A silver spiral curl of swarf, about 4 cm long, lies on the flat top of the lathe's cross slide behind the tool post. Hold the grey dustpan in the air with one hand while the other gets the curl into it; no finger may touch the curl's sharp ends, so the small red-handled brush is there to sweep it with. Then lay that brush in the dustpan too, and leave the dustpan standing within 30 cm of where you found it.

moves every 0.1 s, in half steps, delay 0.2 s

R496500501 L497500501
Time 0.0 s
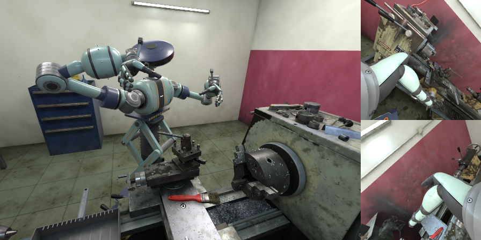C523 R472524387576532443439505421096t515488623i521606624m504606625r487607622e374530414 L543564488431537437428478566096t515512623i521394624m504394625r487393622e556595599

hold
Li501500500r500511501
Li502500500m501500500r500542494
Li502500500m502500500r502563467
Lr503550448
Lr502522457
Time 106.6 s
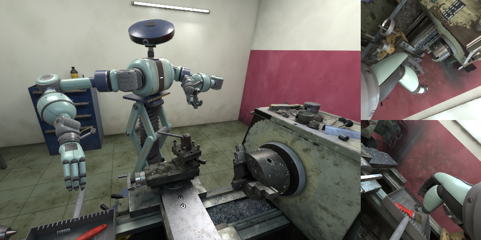C523 R423603354513592462557462427028t515525624i521568626m504568625r488569621e344546448 L524553448518466408494406533035t515478625i524428625m506428625r490460566e563552558

hold
hold
R496500501
R496502501
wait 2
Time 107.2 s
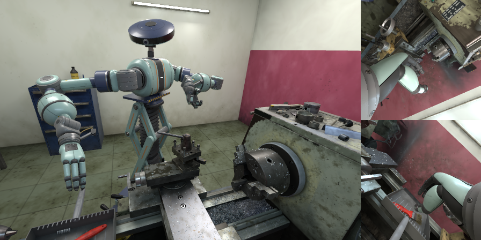C523 R423603354513591462557462427028t515525624i521568626m504568625r488569621e344546448 L524553448518466408494406533035t515478625i524428625m506428625r490460566e563552558

hold
hold
hold
hold
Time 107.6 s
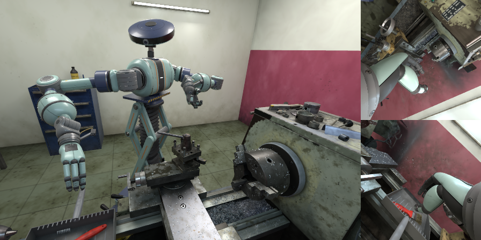C523 R423603354513591462557461427028t515525624i521568626m504568625r488569621e344547448 L524553448518466408494406533035t515478625i524428625m506428625r490460566e563552558

hold
hold
hold
hold
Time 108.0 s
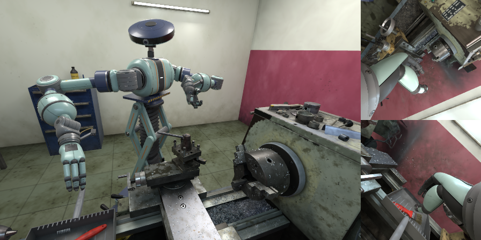C523 R423603354513591462557461428028t515525624i521568626m504568625r488569621e344547448 L524553448518466408494406533035t515478625i524428625m506428625r490460566e563552558

done
